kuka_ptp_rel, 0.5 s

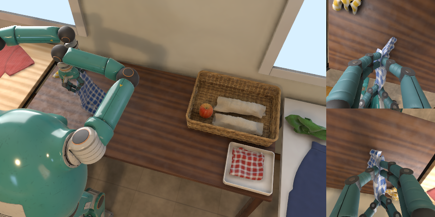R joints 99 30 -64 104 90 -99 -14, 387 33 1001, 5 0 -100, -29 96 -2, 0, tips 0 -11 146, 12 6 147, -12 4 147. L joints 108 45 -79 91 -81 87 -5, 492 59 1009, 4 0 -100, 27 -96 1, 0, tips 0 9 146, 12 -6 147, -12 -6 147. Torso joints 467. Base. Camera -327 -607 2050, 56 16 -81, 29 -96 2

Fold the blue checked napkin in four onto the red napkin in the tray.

R: PTP_REL {A1 3.36, A2 12.01, A3 1.92, A4 8.07, A5 7.21, A6 -0.35, A7 -12.04}
R: GRIP(0.3)
L: PTP_REL {A1 6.24, A2 -3.92, A3 1.43, A4 -2.22, A5 2.88, A6 2.93, A7 14.37}
